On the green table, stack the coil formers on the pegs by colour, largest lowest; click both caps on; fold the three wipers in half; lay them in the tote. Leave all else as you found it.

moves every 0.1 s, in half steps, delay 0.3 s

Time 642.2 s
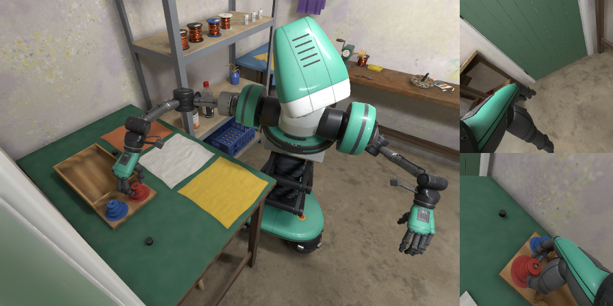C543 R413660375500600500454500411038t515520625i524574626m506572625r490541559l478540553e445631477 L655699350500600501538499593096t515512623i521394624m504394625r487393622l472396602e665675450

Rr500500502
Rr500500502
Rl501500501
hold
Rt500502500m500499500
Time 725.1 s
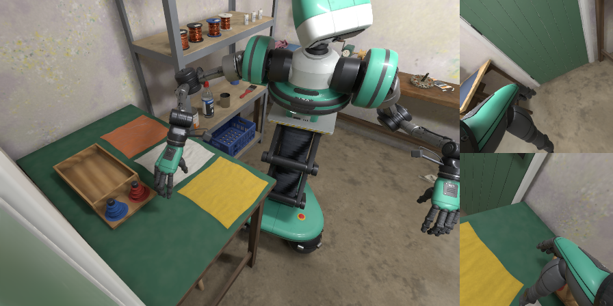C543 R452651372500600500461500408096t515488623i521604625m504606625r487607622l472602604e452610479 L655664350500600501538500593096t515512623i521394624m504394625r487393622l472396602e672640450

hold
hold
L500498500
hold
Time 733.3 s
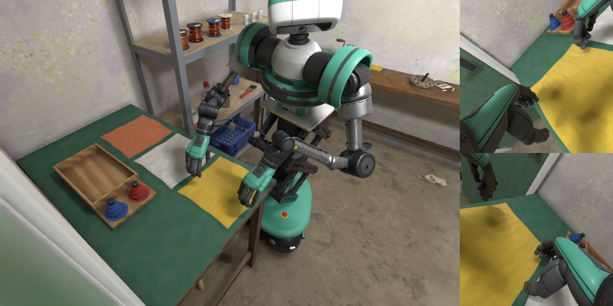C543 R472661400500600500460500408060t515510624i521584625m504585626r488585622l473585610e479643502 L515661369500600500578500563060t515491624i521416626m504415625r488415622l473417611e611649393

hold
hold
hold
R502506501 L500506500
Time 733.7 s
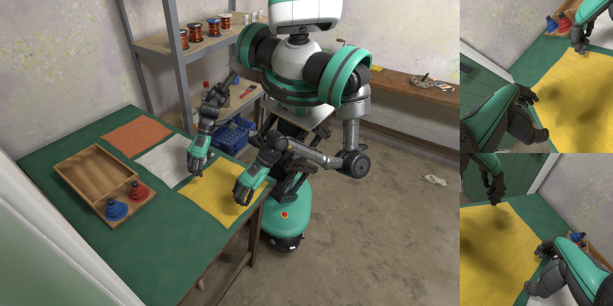C543 R472662401500600500460500408060t515510624i521584625m504585626r488585622l473585610e480644503 L512662370500600500578500562060t515491624i521416626m504415625r488415622l473417611e608649393

R503514500 L499514502
R503526500 L496524502499500502500
R501530498 L496528502
R501528498 L496528502
R500520500 L497522503
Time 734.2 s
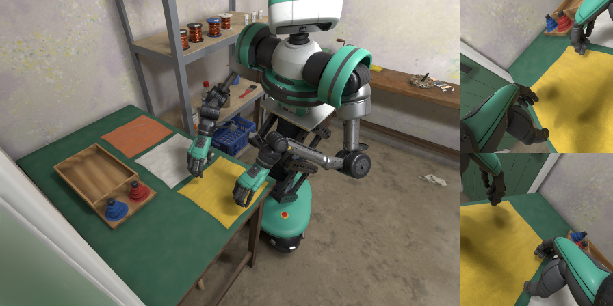C543 R473664401500600500460500408060t515510624i521584625m504585626r488585622l473585610e480644504 L512664371500600500578500562060t515491624i521416626m504415625r488415622l473417611e608649393

R502510501500502500500
L500502500
hold
hold
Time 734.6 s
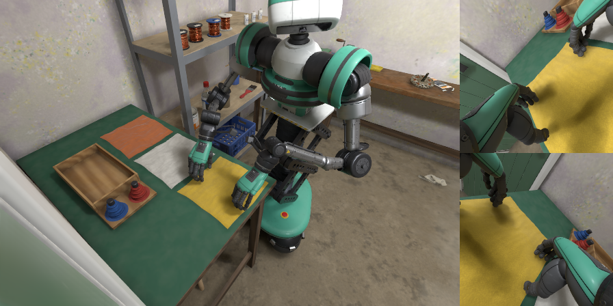C543 R473669400500600500460500408060t515510624i521584625m504585626r488585622l473585610e481645505 L511669371500600500578500562060t515491624i521416626m504415625r488415622l473417611e610650395

R500502500 L500500500
R500504500 L500504500
R500506500 L500506500
R500506500 L500506500
R500506500 L500506500
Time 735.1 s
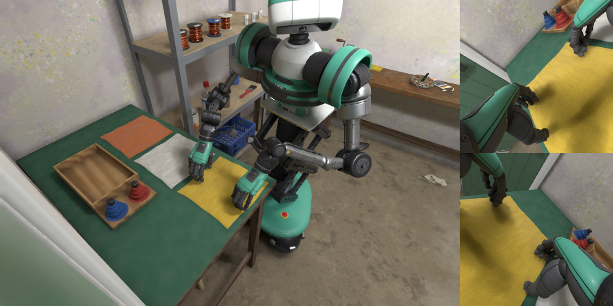C543 R473669400500600500460500409060t515510624i521584625m504585626r488585622l473585610e482645505 L511669371500600500578500562060t515491624i521416626m504415625r488415622l473417611e610650395

R500506500 L500508500
R500506500 L500508500
R502508501 L500506500
L500506500
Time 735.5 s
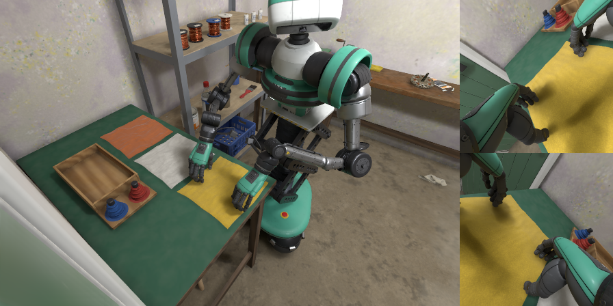C543 R473670400500600500460500409060t515510624i521584625m504585626r488585622l473585610e482646505 L511670371500600500578501562060t515491624i521416626m504415625r488415622l473417611e610650395

L500508500
L500510500
R500508500 L500508500
hold
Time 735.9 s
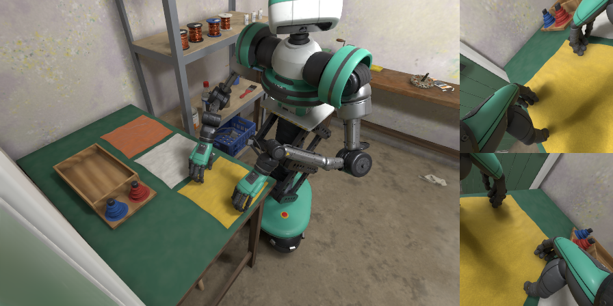C543 R473671400499600500460499409060t515510624i521584625m504584625r488585622l473585610e482646505 L511672371499600500578501562060t515491624i521416626m504415625r488415622l473417611e611650396

hold
Rt500502500i500498500m500498500r500498500l500503499 Lt500497500i500502500m500502500r500503500l499495499
Rt500508500i500496500r500494500l500497499 Lt500491500i500503500r500506500l499501498
Rt501515499i500493500m500496500l500495499 L500506500t501483499i500508500m500505500l499503499
Rt501520498i500491499m500495499 Lt501475497i500511499m500507499l500504499
Rt502522497i500490499m500493499r500497500l500498499 Lt502475495i500514498m500509499r500504500l500503500
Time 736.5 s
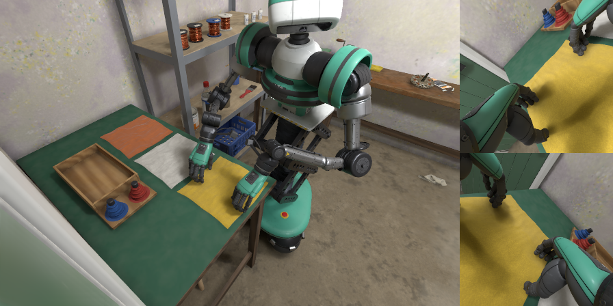C543 R473671400499600500460499409059t515509624i521584625m504584625r488584622l473586610e482646505 L511672371500600500578500562060t515491624i521416626m504416625r488417622l473414610e610650396

R499506502t502521496i500488498m500492499r500495500l500496500 Lt501485497i500513498m500508499r500507500l500506500
Rt501511498i500491499m500494500r500494500l500495500 L502506501t500498500i500510499m500506500r500508500l500508500
R500506503t499500501i500493500m500495501r500493500l500493500 L503506503t499505502m500505500r500508500l500508500
Rt499494502r500494500l500494500 Lt499507502i499505500l500506500
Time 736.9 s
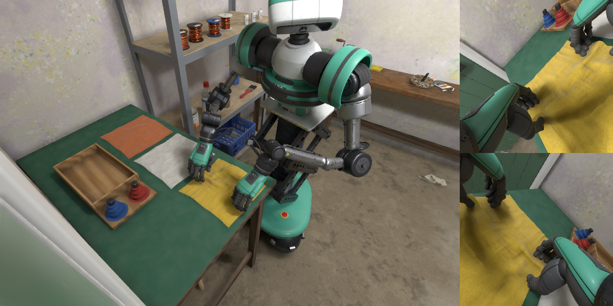C543 R473671400500600500460500408036t516527623i521577625m504578624r488578622l473580609e482646505 L510672371499600499578501562027t516466621i521424625m504424624r488422622l473420609e610650396

Rt499494502r500495500l500495500 Lt499506502r500504500
R502508504i500497500m500497500 L503508503i500505500m500500501l500502500
Rt500495501i500499500m500498500r500501500l500501500 Lt500505501i500503500m500498501r500499500l500498500
Rt500491501i500503500m500501500r500507500l500506500 Lt500509501i500499500m500495501r500493500l500493500
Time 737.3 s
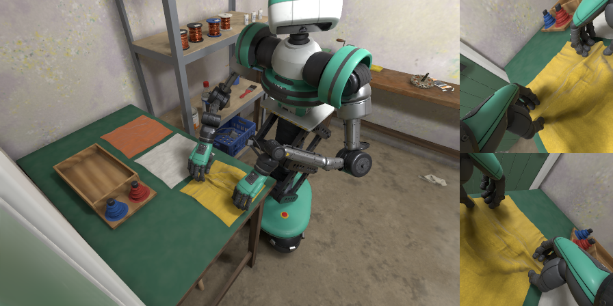C543 R473671400500600499460499408028t516530623i521573625m504575625r488570622l473572609e482646505 L510672371499600499578502562027t516469622i521426625m504429624r488431622l472430610e611650396

Rt499488501i500505500m500503500r500509500l500509500 Lt500512501i500497500m500494500r500490500l500490500
Rt499488501r500507500l500507500 Lt500512501i500497500m500494500r500492500
Rt499488501i500504500 Lt500513501i500497500m500495500
R499508502t500488501i500504500m500502500 L503506500t500513501i500497500m500496500
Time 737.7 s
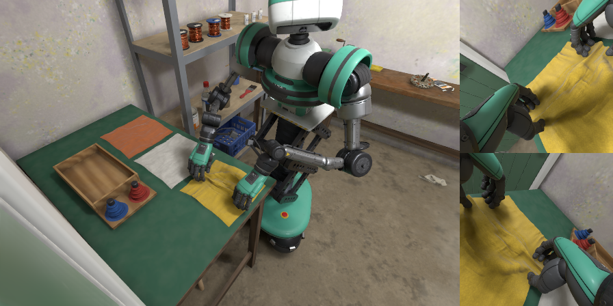C543 R473671400499600499460499408033t516526623i521573625m504575625r488573622l473574609e482646505 L510672371498600499578502562032t515473623i521425625m504427625r488428622l472426610e611650396

Rt500488501m501502501 Lt500513501
Rt500494501i500499501m500499501r500498500l500498500 Lt500506501i500500501m500501500r500502500l500501500
Rt500502500i500498500m500499500r500495500l500495500 L502508501t500498500i500502500m500501500r500505500l500505500
Rt500510499i500495500m500498500 Lt500489499i500506499m500503500
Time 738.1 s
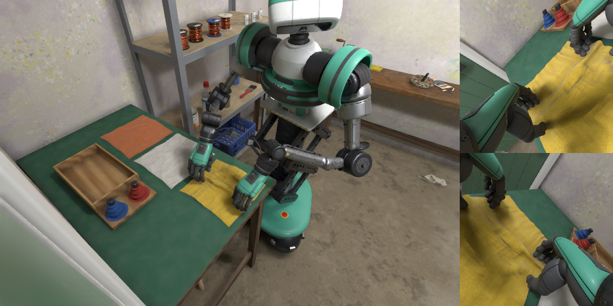C543 R473671400500600499460499408041t515521623i521577625m504577625r488577622l473579609e482646505 L511672371499600499578501562043t515480624i521423625m504422625r488422622l472420610e611650396

Rt501516497i500492499m500497499 L502508501t501481496i499510498m500504499
Rt501518496i499491498m500496499 L500506500t502476494i499513498m500505499
Rt502520495i499487498m500493499r500497500l500498500 Lt503474492i499513498m500507499r500502500l500502500
Ri499487498m500494499r500496500l500497500 Lt501487496i500511498m500507499r500504500l500504500
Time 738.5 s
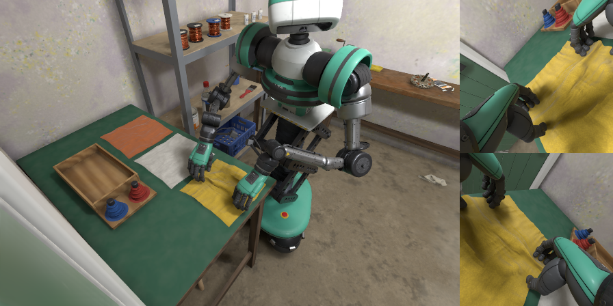C543 R473671400500600500460499408038t515523624i521576625m504576625r488573622l473575609e482646505 L511672371499600500578501562039t515479624i521425625m504424625r488427622l472425610e611650396

Ri500488498m500494499r500496500l500495500 L503506503t500497501m500505500r500506500l500506500
Rt499499501i500492499m500496500r500495500l500495500 L503506503t499506504i500503500r500506500l500506500
Rt499494503i500496500r500496500l500495500 Lt499508504i500499501r500505500l500505500
R500508503t499492503i500498500m500499501r500496500l500496500 Lt499508503i500497502m500503501r500504500l500504500
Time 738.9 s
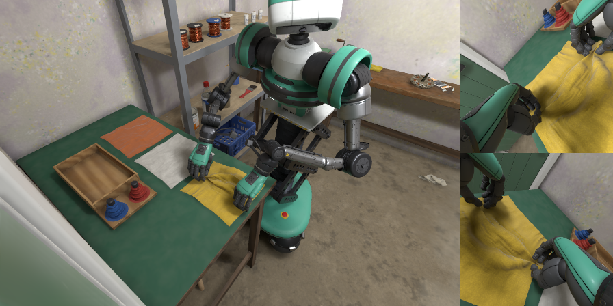C543 R473671400500600499460499408009t517545619i521569624m504569624r488570622l472572609e482646505 L510672370499600500578501562003t518452617i521438623m504431623r488430622l472428610e611650396

Rt499492503r500497500l500497500 L502508501t499507503
Rt499494502i500499500 Lt499506502i500497501m500502501
Rt499494502m500501501r500501500l500501500 Lt499506502i500496501r500499500l500499500
Rt499492502i500501501r500504500l500503500 L503508503t499510502i500495501r500496500l500496500
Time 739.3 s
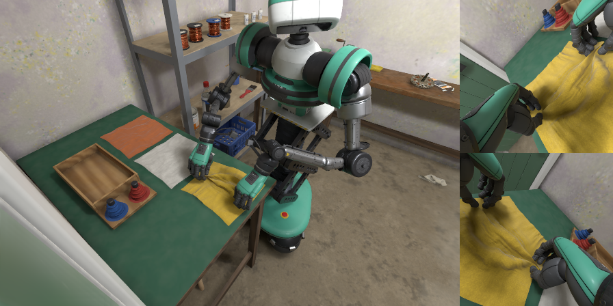C543 R473671400500600499460499408012t516539621i521566624m504566624r488564622l472566609e482646505 L510672371499600499578502562011t516461622i521439624m504431624r488436622l472435610e611650396

Rt499489502i500502501m500502501r500505500l500505500 Lt499512502i500494501m500501501r500495500l501495500
Rt499489502 Lt499511502r500496500l501496500
Rt500489502 L502508501t500510501i501495501
Rt500494502i500500501m500499501r500498500l500499500 Lt500505501i501500501m500503500r500501500l500501500
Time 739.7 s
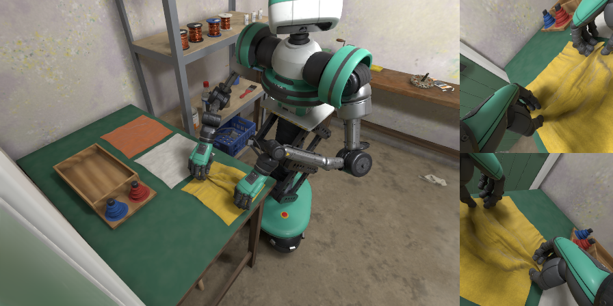C543 R473671400499600499460499408017t515535623i521566625m504567625r488566622l472567609e482646505 L510672371499600499578502562017t515466623i521436625m504431625r488435622l472433610e611650396

R500508503t500496501i500501500m500501500l500497500 Lt500499500m500501500r500505500l500505500
Rt500502500i500499500m500499500r500494500l500494500 Lt500492499i500503499m500502499
Rt500506499i500496499m500498499 L503508503t501486497i500506498m500503499
Rt501507498i500495499 L502506501t501483495i499509497m500504498
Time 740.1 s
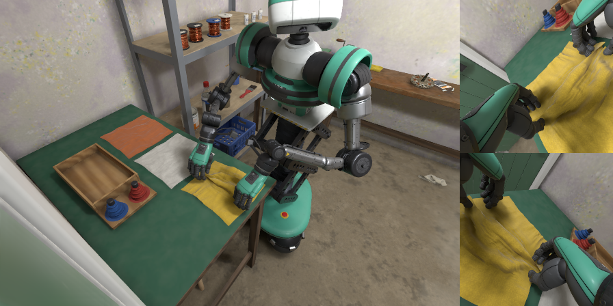C543 R473671400500600499460499408020t515532624i521566625m504566625r488567622l472570609e482646505 L510672371499600499578502562024t515471624i521433626m504431625r488433622l473431610e611650396

Rt502515495i500491498m500496499 L502506501t502479491i499514496m500506498r500501500
Rt503522491i499485496m500494498r500499500l500499500 L502506501t502481491i499515495m500507498r500502500l500501500
Rt503524488i499482494m500492497 Lt502484492i500513496m500507499l500502500
Rt502517492i499484495m500493498r500498500l500498500 L502506501t502490495r500502500l500503500
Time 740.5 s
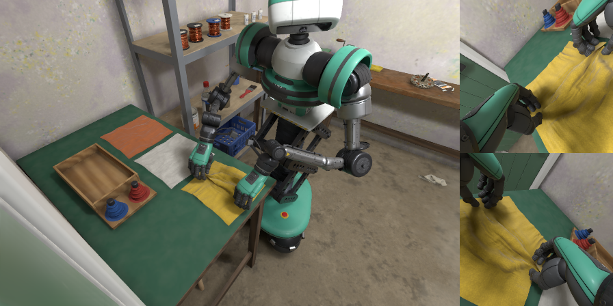C543 R473671400500600499460499408014t516537622i521566625m504565624r488562622l472564609e482646505 L511672371499600499578501562004t516456620i521437624m504435624r488437622l473435610e611650396

Rt501512494i499486495r500498500 Lt502493497i499512497r500503500l500503500
R499508504t501510496i499487496r500497500l501497500 Lt501497499i499510497r500503500l500503500
Rt500506498i500489497m500494499 Lt500502502i499507499m500499501r500503500l500503500
Rt500507497i500488496r500498500l500498500 Lt500503502i500506499
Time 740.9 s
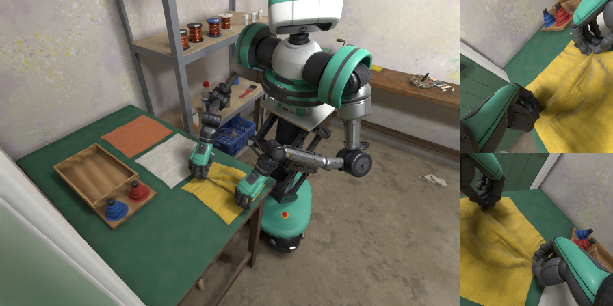C543 R473671400500600499460499408000t517549618i521562625m504562624r488561622l472563609e482646505 L511672370499600499578501562000t516446616i521441624m504442623r488439622l473437610e611650396

Rt500508497i500487496r500498500l500498500 Lr500502500
Rt501512494i499485495m501492497 Lt501497499i500508497m500501500l500502500
R499510504t502519490i499481493m501490496 Lt502488494i499513495m500504499
Rt502520489r500499500l500499500 Lt503483491i499515494m500505498
Ri499480492 Lt504482490i499517493m500505498r500501500
R499508504t502520488m500489496r500499500l500499500 L503508503t504483490m501505498
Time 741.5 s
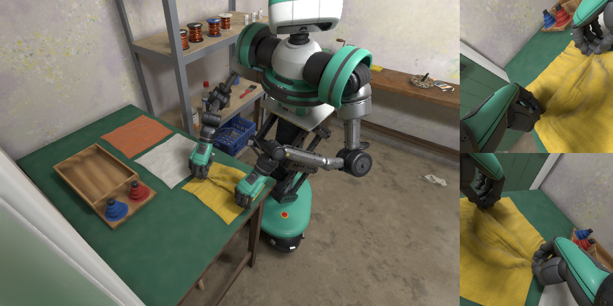C543 R473671400500600499460499408000t517549619i521561625m504561625r488557622l472559609e482646505 L510672370499600499578502562000t516450619i521442624m504442623r488443622l472441610e611650396

Rt502521488 Lt504483490i499518493r500501500l500501500
Ri499479492r500499500l500499500 Lr500501500
R499510504 Lm500505498
Rm501489496r500499500l500499500 Lt504483490i500519492r500501500
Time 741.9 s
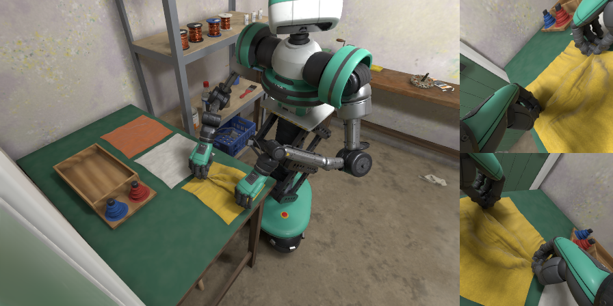C543 R473671400500600499460499408000t517549619i521561625m504561625r488556622l472558609e482646505 L510672371499600499578502562000t515446618i521441624m504444623r488444622l472442610e611650396

R499508504i499478491 L503508500i500520492m500506498
Rm501489495 Ll500501500
Lr500501500
Lt504482489
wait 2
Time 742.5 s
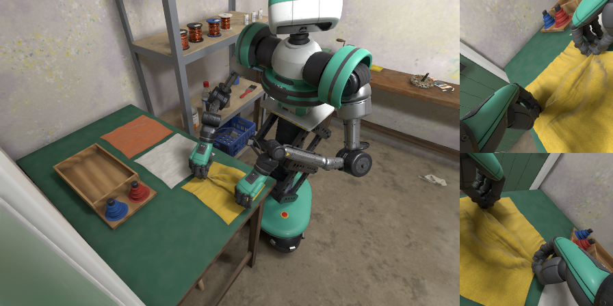C543 R473671400500600499460499408000t517549620i520561626m504561625r488554622l472556609e482646505 L510672371498600499578502562000t515446618i519441625m504445623r488446622l472444610e611650396

R500500503 L504500498
R502492501 L504490498501498496500
R501476498 L500474497
R498464496 L496462499i502521492
R497458495497498500500 L494458498499500502500
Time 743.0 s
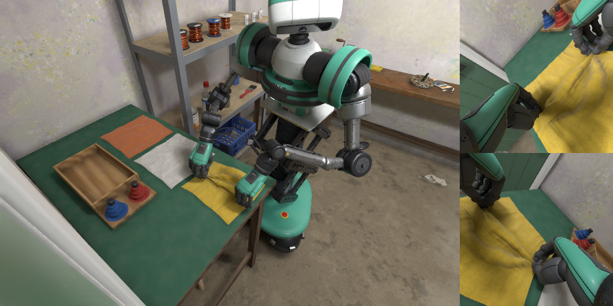C543 R473670400500600500460500408000t517549620i520561625m504560625r488554622l472556609e482646505 L511672371499600500578501562000t515446618i518441625m504445623r488446622l472444610e611650396

R498466496496498502500t503522487 L497466497497500503500t500510506i500503500m500501502r500505500l500506500
R500482497 Li496502501
R500494500 Lt500512506m500503501r500502500l501501499
L500500500t501506503i498503499m500501500
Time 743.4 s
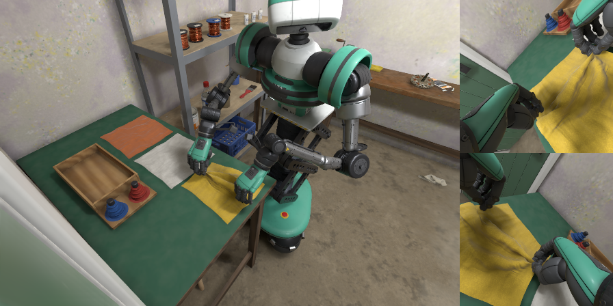C543 R473664399500600499460499408000t517549620i520561626m505559625r488554622l472556609e481645503 L510664370500600499578501563000t515444617i525449624m504445624r488447622l472445610e608650394

Lt502503501i499504498m500502499l500498500
Lt501505501i500502499m500501499
Lt501511502i500498500m500497500r500495500l499496501
Lt500524504i501487502m499488501r500489500l498486502
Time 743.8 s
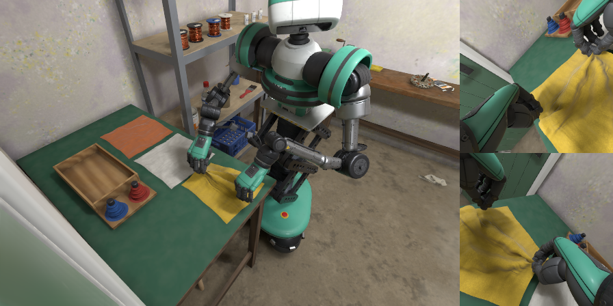C543 R473662399499600498460498408000t517549620i520561626m505559625r488554622l472556609e480644503 L510663370499600499578502563000t514448621i522445626m504446626r488450622l473447609e607650394

Lt501531504i502476502m500476501r500478501l499478501
Lt500530502i500478500m501482500r500477500l500481500
R500498500 Lm501486500
Lm500494500r500492499l502492498
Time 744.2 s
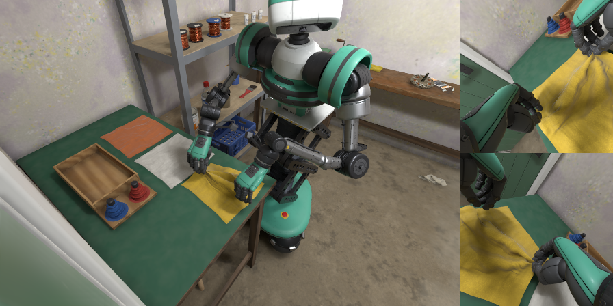C543 R473662399499600498460498408000t517549620i520561626m505559625r488554622l472556609e480644503 L510663370499600499578502563010t514463623i522437627m503439626r488442622l471438611e607650394

Li499499499
Lt501501500m500499499r500498500l501496499
Lt501500500i499501499
hold
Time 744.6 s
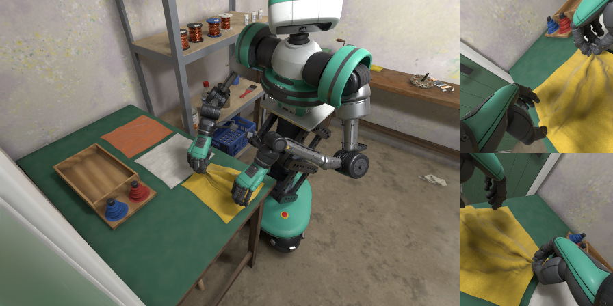C543 R473662399499600498460498408000t517549620i520561626m505559625r488554622l472556609e480644503 L510663370499600499578502563051t514486624i522420626m504421626r487421622l472421610e607650394

L499500504500498500500
L496502507501496498500
L497508510501494498500
L497516510501494498500
L496522507501494498500
